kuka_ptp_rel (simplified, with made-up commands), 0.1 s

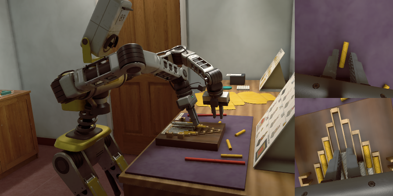R joints 113 0 -114 89 -86 65 85, 467 63 78, 34 1 -94, 5 -100 1, 11. L joints 106 30 -119 81 -87 86 134, 521 245 56, 2 34 -94, 100 -6 0, 21. Torso joints 363. Base. Camera 774 -1024 457, -42 88 -23, 90 42 -6

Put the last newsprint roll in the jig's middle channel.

R: PTP_REL {A1 -0.15, A2 -0.27, A3 -0.06, A4 -0.25, A5 -0.05, A6 -0.03, A7 0.06}
R: GRIP(9.4)
L: PTP_REL {A1 -0.31, A2 0.00, A3 -0.07, A4 -0.18, A5 -0.17, A6 -0.28, A7 -0.06}
